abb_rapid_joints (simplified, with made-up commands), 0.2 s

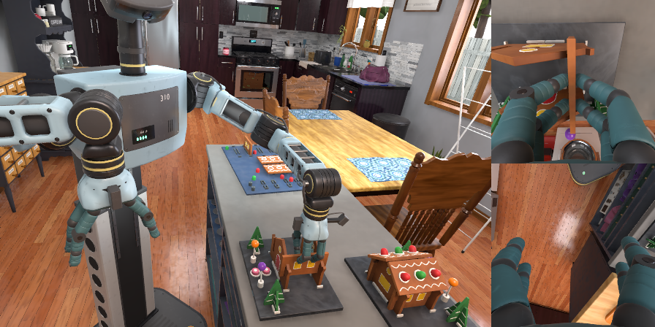R joints -14 101 29 135 -72 93 160, 332 -291 290, 0 0 -100, 36 93 0, 112, tips 19 -66 131, 19 66 131, -19 66 131, -19 -66 131. L joints 70 12 -73 58 -113 90 -5, 572 80 107, 0 0 -100, 68 -74 0, 2, tips 19 8 131, 19 -11 130, -19 -10 131, -19 8 131. Torso joints 779. Base. Camera 728 -538 653, -45 78 -43, 84 53 8
T_ROB_R: MoveAbsJ [-14.0,101.4,29.5,134.6,-71.5,92.8,160.2], v10, fine, tool0;
T_ROB_R: g_MoveTo 111.7;
T_ROB_R: Set_thumb [18.6,-65.9,131.1];
T_ROB_R: Set_index [18.6,65.8,131.2];
T_ROB_R: Set_middle [-18.6,65.8,131.2];
T_ROB_R: Set_ring [-18.6,-65.8,131.2];
T_ROB_L: MoveAbsJ [69.6,12.4,-72.6,58.2,-113.5,90.0,-4.7], v10, fine, tool0;
T_ROB_L: g_MoveTo 2.2;
T_ROB_L: Set_thumb [18.7,7.7,131.0];
T_ROB_L: Set_index [18.6,-10.7,130.2];
T_ROB_L: Set_middle [-18.6,-9.9,130.6];
T_ROB_L: Set_ring [-18.6,8.4,130.7];
Set_torso [779.5];
Set_base [0.0,0.0,0.0];

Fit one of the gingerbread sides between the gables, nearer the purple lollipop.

T_ROB_R: Set_index [18.6,65.7,131.2];
T_ROB_R: Set_middle [-18.6,65.7,131.2];
T_ROB_R: Set_ring [-18.6,-65.7,131.2];
T_ROB_L: MoveAbsJ [69.0,12.3,-72.9,57.8,-113.8,89.0,-4.9], v30, fine, tool0;
T_ROB_L: g_MoveTo 0.0;
T_ROB_L: Set_thumb [18.7,-4.6,125.6];
T_ROB_L: Set_index [18.6,10.0,118.6];
T_ROB_L: Set_middle [-18.6,12.0,118.8];
T_ROB_L: Set_ring [-18.6,-11.8,119.5];
Set_base [-0.1,0.1,0.0];
